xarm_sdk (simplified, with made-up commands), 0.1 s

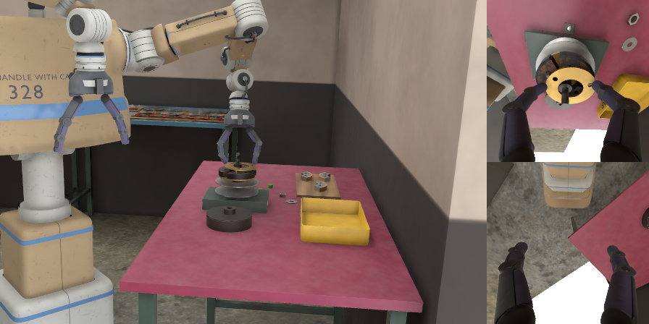R 284 7 280, 0 0 -100, 0 100 0, 126, tips 0 -74 146, 0 74 147. L 123 546 141, 21 -15 -97, 59 81 0, 73, tips 0 48 146, 0 -42 147. Base. Camera 1329 -482 513, -73 64 -23, 65 76 3
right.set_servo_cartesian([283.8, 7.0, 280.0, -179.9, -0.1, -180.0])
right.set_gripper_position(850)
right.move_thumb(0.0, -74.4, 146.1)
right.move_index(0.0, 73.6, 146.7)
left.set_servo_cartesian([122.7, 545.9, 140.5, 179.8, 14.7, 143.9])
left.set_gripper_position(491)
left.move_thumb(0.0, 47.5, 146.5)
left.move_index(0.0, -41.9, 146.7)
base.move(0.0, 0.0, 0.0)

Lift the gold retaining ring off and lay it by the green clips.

right.set_servo_cartesian([283.8, 7.3, 280.0, -179.9, -0.2, -180.0])
left.set_servo_cartesian([122.8, 546.1, 144.8, 179.9, 14.8, 143.8])
left.set_gripper_position(394)
left.move_thumb(0.0, 41.5, 146.5)
left.move_index(0.0, -32.0, 145.7)
